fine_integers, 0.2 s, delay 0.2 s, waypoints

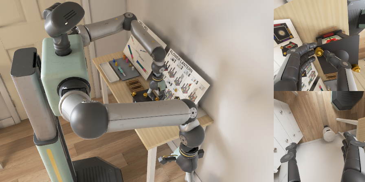R 413 -530 354, 0 0 -100, 0 100 0, 126, tips 0 -75 145, 23 74 147, 0 74 147, -23 74 147. L 513 81 151, 1 0 -100, -98 18 -1, 21, tips 0 19 145, 23 -17 146, 0 -20 147, -23 -18 146. Base. Camera 135 -968 1209, 18 72 -67, 97 -24 0
41291,-53045,35398,-10,-31392,-33,12610,0,-7530,14509,2303,7363,14674,0,7363,14674,-2303,7363,14674,51345,8069,15138,-20015,24081,-148,2125,0,1915,14511,2303,-1690,14627,0,-1979,14675,-2303,-1772,14602,0,0,0

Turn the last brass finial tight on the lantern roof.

41300,-53067,35392,-10,-31403,-19,12610,0,-7528,14510,2303,7360,14675,0,7360,14675,-2303,7360,14675,51354,8088,15166,-11010,29328,-260,414,0,507,13968,2303,-1081,14460,0,-1058,14371,-2303,-1175,14457,7,-20,-3
